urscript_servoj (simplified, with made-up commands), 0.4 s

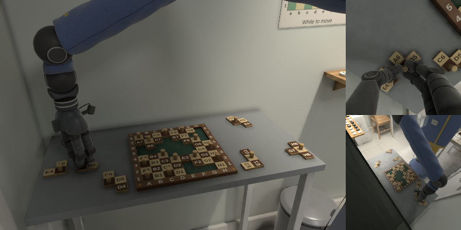R joints 104 -3 -122 78 -60 20 -24, 812 180 33, 0 1 -100, -96 -29 0, 2, tips 0 -13 177, 15 13 178, -15 9 178. Torso joints 627. Camera 96 300 514, 75 -49 -45, -56 -83 -2
servoj([1.8202, -0.0587, -2.1284, 1.3559, -1.0495, 0.3545, -0.4219])
rq_move(252)
set_thumb([0.000, -0.013, 0.177])
set_index([0.015, 0.013, 0.178])
set_middle([-0.015, 0.009, 0.178])
set_torso([0.627])

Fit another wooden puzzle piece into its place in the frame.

servoj([1.8472, -0.0479, -2.1124, 1.3709, -1.0675, 0.3706, -0.4224])
rq_move(255)
set_thumb([0.000, -0.011, 0.176])
set_index([0.015, 0.010, 0.177])
set_middle([-0.015, 0.007, 0.178])
